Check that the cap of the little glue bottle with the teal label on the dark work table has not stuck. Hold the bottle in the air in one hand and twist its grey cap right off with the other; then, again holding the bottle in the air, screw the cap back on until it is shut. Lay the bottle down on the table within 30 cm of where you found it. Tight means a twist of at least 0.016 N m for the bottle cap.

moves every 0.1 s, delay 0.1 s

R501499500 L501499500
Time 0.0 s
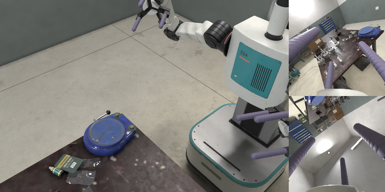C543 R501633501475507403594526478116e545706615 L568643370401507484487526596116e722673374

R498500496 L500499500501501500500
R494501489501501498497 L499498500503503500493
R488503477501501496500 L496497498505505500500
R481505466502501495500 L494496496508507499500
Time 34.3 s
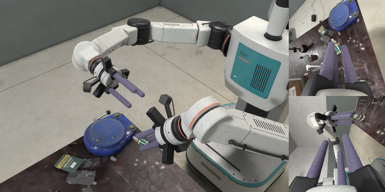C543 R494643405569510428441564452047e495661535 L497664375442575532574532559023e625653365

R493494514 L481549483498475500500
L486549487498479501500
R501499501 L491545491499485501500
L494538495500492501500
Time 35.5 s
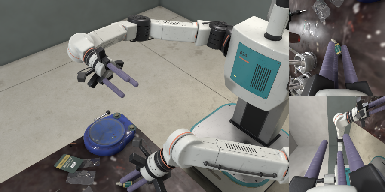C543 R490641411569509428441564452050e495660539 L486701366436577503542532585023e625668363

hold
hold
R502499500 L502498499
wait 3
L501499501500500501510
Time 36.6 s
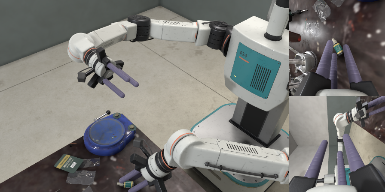C543 R490641411569509428441564452050e495660539 L487701365435576503542533585031e625668363

L502494500
L503488500500500500508
L505479500
L508469501500500500517
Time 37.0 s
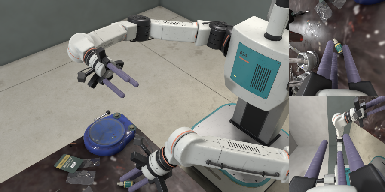C543 R490641411569509428441564452050e495660539 L487699365435576503542532585030e626667363

L513460501
L518454500500501500509
L520452499
L518456499500500500504
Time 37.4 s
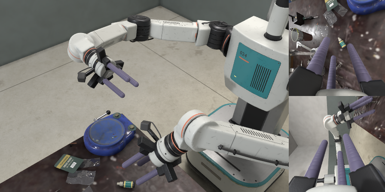C543 R490641411569509428441564451050e495660539 L492682365435576503542533585056e629659362

R501499500 L513468500
L508481500
L504492500
hold
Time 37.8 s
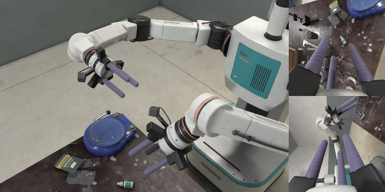C543 R490641411569509428441564452050e495660539 L498668365435576503542533585060e632652362

hold
hold
hold
hold
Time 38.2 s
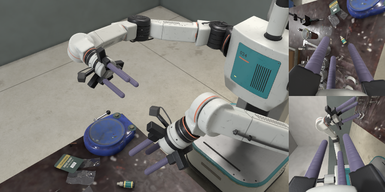C543 R490641411569509428441564452050e495660539 L498668365435576503542533585060e632651362

hold
hold
hold
hold
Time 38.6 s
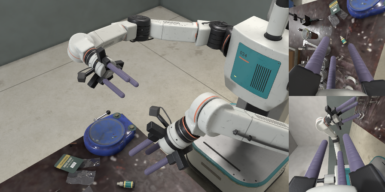C543 R490641411569509428441564452050e495660539 L498668365435576503542533585060e632651362

done
